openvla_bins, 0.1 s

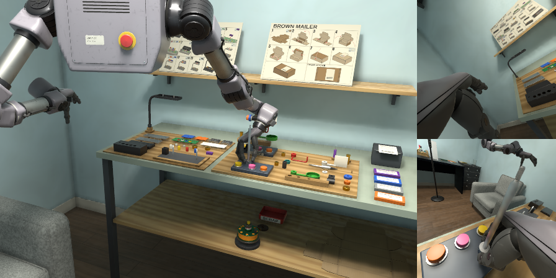R 172 86 1545, 4 100 -3, -98 3 -18, 21, tips 15 29 125, 22 65 126, 5 65 126, -11 40 66, -27 38 60. L -559 -116 1470, 1 67 74, -6 74 -67, 96, tips 15 12 123, 26 -105 124, 5 -106 125, -16 -106 122, -40 -102 103. Base. Camera 1377, 2 -95 -30

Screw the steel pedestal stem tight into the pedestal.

128 128 128 128 128 128 13 128 128 128 128 126 127 128 128 128 128 128 128 128 128 128 128 128 128 128 128 128 255 128 128 128 128 128 128 128 128 128 128 128 128 128 128 128 128 128 128
